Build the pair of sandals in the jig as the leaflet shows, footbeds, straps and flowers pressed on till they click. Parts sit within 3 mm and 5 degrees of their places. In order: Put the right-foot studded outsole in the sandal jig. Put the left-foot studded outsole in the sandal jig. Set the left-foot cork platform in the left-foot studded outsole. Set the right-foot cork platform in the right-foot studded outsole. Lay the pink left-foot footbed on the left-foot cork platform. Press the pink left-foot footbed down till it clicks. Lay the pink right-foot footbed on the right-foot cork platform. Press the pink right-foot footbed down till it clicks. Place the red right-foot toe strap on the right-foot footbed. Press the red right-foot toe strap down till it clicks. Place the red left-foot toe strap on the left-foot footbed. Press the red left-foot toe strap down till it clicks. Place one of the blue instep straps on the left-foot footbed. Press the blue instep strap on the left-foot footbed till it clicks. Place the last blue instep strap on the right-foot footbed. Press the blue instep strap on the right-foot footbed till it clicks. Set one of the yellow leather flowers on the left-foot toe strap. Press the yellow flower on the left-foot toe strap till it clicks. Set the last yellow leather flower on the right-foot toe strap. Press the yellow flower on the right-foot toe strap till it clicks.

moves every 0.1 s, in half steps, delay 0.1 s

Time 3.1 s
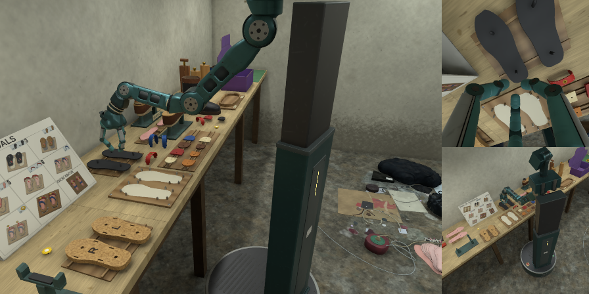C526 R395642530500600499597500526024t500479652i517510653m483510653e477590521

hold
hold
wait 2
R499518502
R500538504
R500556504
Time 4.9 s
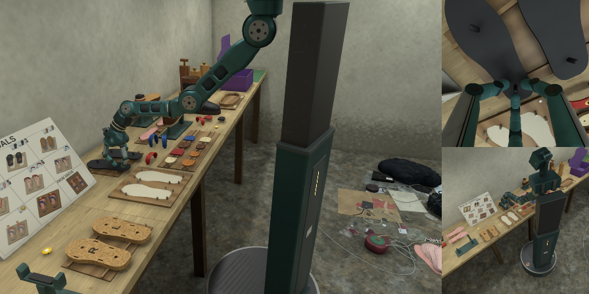C526 R395660530500600500597500526023t500479652i517510653m483510653e475588521

Rt500506499i495497499m505497499
Rt500506500i495497500m505497500
Rt500505500i495497500m505497500
Rt500505500i495497500m505497500
Ri499500499m501500499
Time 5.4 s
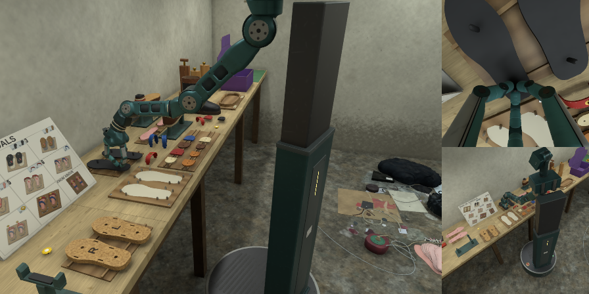C526 R395660530500600500597500526006t500488653i510506653m490506653e475588521

Rt500510495i487492492m513492492
Rt500519488i475486481m525486481
Rt500525482i468481472m532482472
hold
Rt500523484m531482473
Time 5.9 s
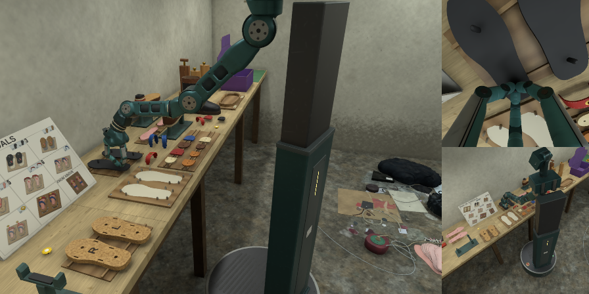C526 R395660530500600500597500526001t500491652i508504652m492504652e475588521

Rm530483474
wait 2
R500480500i470483474
R503458499
R524446490
R549444481
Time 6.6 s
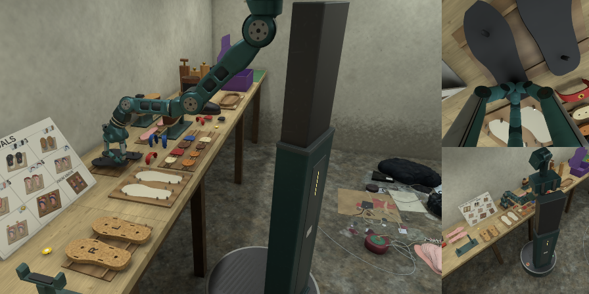C526 R396654530500600500597500526001t500490652i507504652m493504651e477589521

R573454471
R587468465
R593480462
R594488460499500497500
R594496460t500524484m529484476
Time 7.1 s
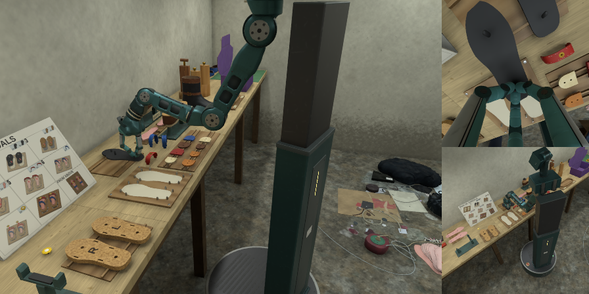C526 R417644521500600500597500526000t500490652i507504652m493504651e495603516

R596502461
R596508461
R593512462499502497500
R588522463
R579528468
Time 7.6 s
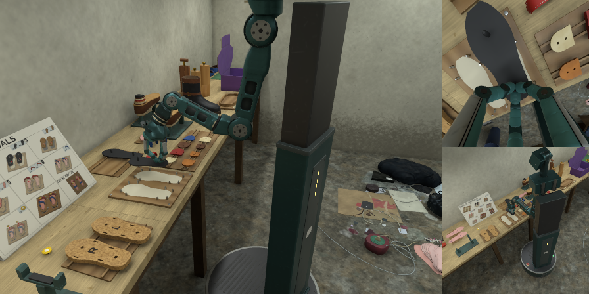C526 R443646511501600500597499525000t500490652i507504652m493504651e519611511

R554530479
R529528488
R512518495
hold
hold
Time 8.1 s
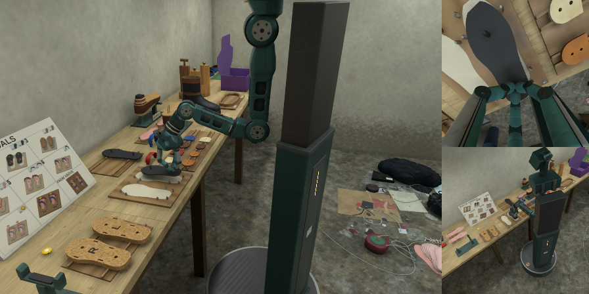C526 R454653506501600500597499525000t500490652i507504652m493504651e534612509

hold
R507504504500498500500
R515512506501496503500
R513518505
R505520503
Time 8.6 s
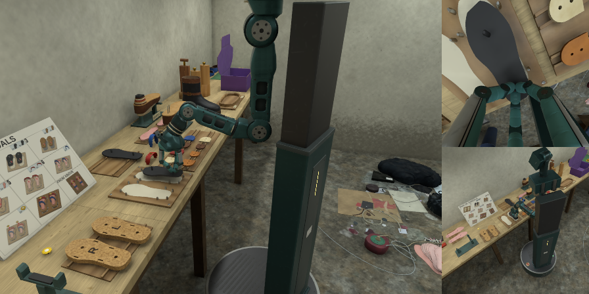C526 R456654507501600500596499527000t500490652i507504652m493504651e536612509

R495514504
R488508505
R485502503
R487500502
R492502502
